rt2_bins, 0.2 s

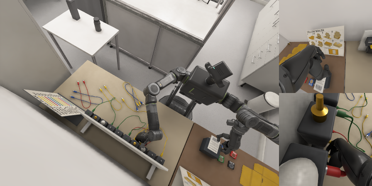R 687 -200 45, 40 29 -87, -14 -92 -37, 3, tips 16 34 105, 18 60 108, 6 44 69, -10 42 61, -22 41 55. L 469 179 320, 16 -23 -96, -82 -57 0, 12, tips 17 -28 106, 17 -66 108, 7 -43 74, -10 -40 66, -22 -39 59. Base. Camera 811 -246 1105, -42 -16 -89, -53 85 9

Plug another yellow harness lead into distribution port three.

0 126 128 129 128 128 128 215 129 124 129 127 131 128 128 128 128 128 128 128 128 128 128 128 128 128 128 128 128 222 128 128 128 128 128 128 128 128 128 128 128 128 128 128 128 128 128 128
